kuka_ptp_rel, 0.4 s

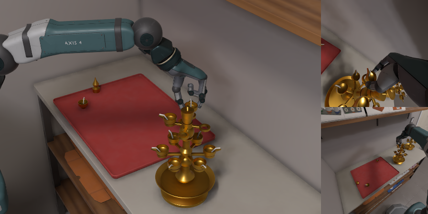R joints 31 23 65 54 -15, 604 -322 265, -6 -15 -99, 94 -33 0, 18, tips 15 24 124, 15 69 125, 7 45 63. Torso joints 491. Base. Camera -29 -1129 930, 46 70 -55, 83 -55 0

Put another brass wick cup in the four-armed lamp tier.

PTP_REL {A1 -0.09, A2 0.18, A3 1.27, A4 -1.03, A5 -0.67}
GRIP(2.2)
